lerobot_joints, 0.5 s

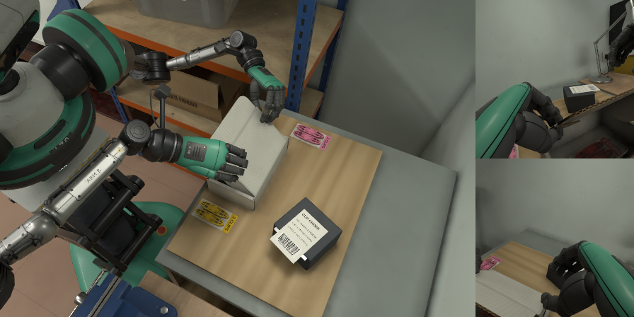R joints 111 18 -97 112 45 -59 110, 461 168 219, 17 50 -85, 95 14 27, 36, tips 15 21 124, 21 72 125, 4 73 125, -12 73 122, -28 75 109. L joints -5 36 37 114 94 -69 -11, 443 352 150, 29 -64 -71, -89 10 -45, 2, tips 13 -35 123, 21 -50 123, 4 -53 125, -12 -52 122, -28 -52 109. Torso joints 270. Base. Camera 721 -195 888, -30 46 -83, 85 52 -3
{"right_j1.pos": 110.9, "right_j2.pos": 18.1, "right_j3.pos": -96.5, "right_j4.pos": 111.6, "right_j5.pos": 45.2, "right_j6.pos": -58.7, "right_j7.pos": 110.4, "right_grip.pos": 38, "right_thumb_x.pos": 15.3, "right_thumb_y.pos": 21.0, "right_thumb_z.pos": 124.3, "right_index_x.pos": 21.3, "right_index_y.pos": 72.5, "right_index_z.pos": 125.4, "right_middle_x.pos": 4.0, "right_middle_y.pos": 72.5, "right_middle_z.pos": 125.4, "right_ring_x.pos": -12.2, "right_ring_y.pos": 72.6, "right_ring_z.pos": 121.5, "right_little_x.pos": -27.7, "right_little_y.pos": 74.7, "right_little_z.pos": 109.3, "left_j1.pos": -4.6, "left_j2.pos": 36.0, "left_j3.pos": 37.5, "left_j4.pos": 114.0, "left_j5.pos": 93.9, "left_j6.pos": -68.7, "left_j7.pos": -10.9, "left_grip.pos": 2, "left_thumb_x.pos": 12.7, "left_thumb_y.pos": -35.1, "left_thumb_z.pos": 123.1, "left_index_x.pos": 20.8, "left_index_y.pos": -50.5, "left_index_z.pos": 123.4, "left_middle_x.pos": 4.4, "left_middle_y.pos": -52.8, "left_middle_z.pos": 124.9, "left_ring_x.pos": -12.3, "left_ring_y.pos": -52.0, "left_ring_z.pos": 122.1, "left_little_x.pos": -27.8, "left_little_y.pos": -51.6, "left_little_z.pos": 109.2, "t1.pos": 269.5, "forward.pos": 0.0, "left.pos": 0.0, "turn_left.pos": 0.0}

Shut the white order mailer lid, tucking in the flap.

{"right_j1.pos": 111.7, "right_j2.pos": -7.4, "right_j3.pos": -91.2, "right_j4.pos": 84.2, "right_j5.pos": 66.1, "right_j6.pos": -63.3, "right_j7.pos": 104.1, "right_grip.pos": 38, "right_thumb_x.pos": 15.2, "right_thumb_y.pos": 21.5, "right_thumb_z.pos": 124.3, "right_index_x.pos": 21.3, "right_index_y.pos": 72.4, "right_index_z.pos": 125.4, "right_middle_x.pos": 4.1, "right_middle_y.pos": 72.5, "right_middle_z.pos": 125.4, "right_ring_x.pos": -12.9, "right_ring_y.pos": 73.4, "right_ring_z.pos": 122.0, "right_little_x.pos": -27.8, "right_little_y.pos": 74.1, "right_little_z.pos": 109.4, "left_j1.pos": -4.7, "left_j2.pos": 36.1, "left_j3.pos": 37.1, "left_j4.pos": 113.9, "left_j5.pos": 93.7, "left_j6.pos": -68.9, "left_j7.pos": -10.4, "left_grip.pos": 1, "left_thumb_x.pos": 12.7, "left_thumb_y.pos": -57.1, "left_thumb_z.pos": 114.9, "left_index_x.pos": 20.7, "left_index_y.pos": -47.6, "left_index_z.pos": 122.4, "left_middle_x.pos": 5.1, "left_middle_y.pos": -41.9, "left_middle_z.pos": 120.7, "left_ring_x.pos": -11.3, "left_ring_y.pos": -44.9, "left_ring_z.pos": 118.1, "left_little_x.pos": -27.7, "left_little_y.pos": -50.0, "left_little_z.pos": 109.2, "t1.pos": 269.4, "forward.pos": 0.1, "left.pos": -0.1, "turn_left.pos": 0.0}
